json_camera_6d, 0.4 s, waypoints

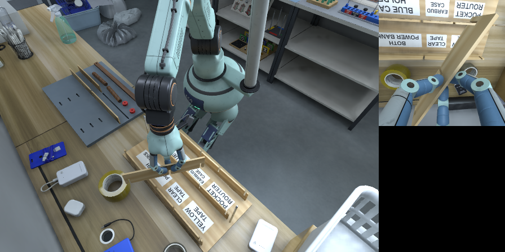R -61 113 649, 3 73 69, 25 66 -71, 9, tips 0 -5 146, 12 11 147, -13 10 147. Base. Camera 810, 0 -63 -78
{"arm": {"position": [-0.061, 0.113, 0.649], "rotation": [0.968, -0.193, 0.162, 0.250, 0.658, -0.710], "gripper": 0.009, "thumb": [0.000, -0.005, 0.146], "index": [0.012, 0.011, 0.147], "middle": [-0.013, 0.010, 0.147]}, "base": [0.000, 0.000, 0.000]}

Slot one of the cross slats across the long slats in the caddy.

{"arm": {"position": [0.058, 0.183, 0.593], "rotation": [0.843, -0.420, 0.336, 0.531, 0.556, -0.639], "gripper": 0.000, "thumb": [0.000, 0.011, 0.136], "index": [0.010, 0.001, 0.144], "middle": [-0.010, 0.001, 0.144]}, "base": [0.000, 0.000, 0.000]}
